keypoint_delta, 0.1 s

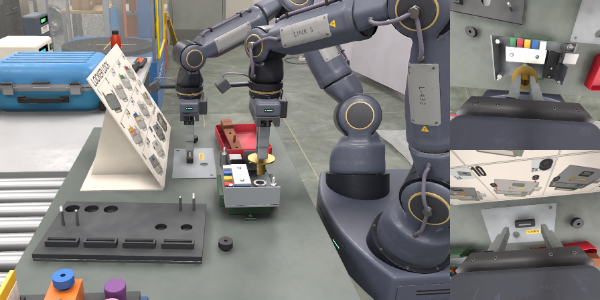R -85 447 1127, 0 100 0, -7 0 100, 68. L 84 376 897, 0 100 0, -7 0 100, 17. Base. Camera 505, 1 39 92, 100 -2 0

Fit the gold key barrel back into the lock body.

R500500500 L500513500501500483498500516 B500500500
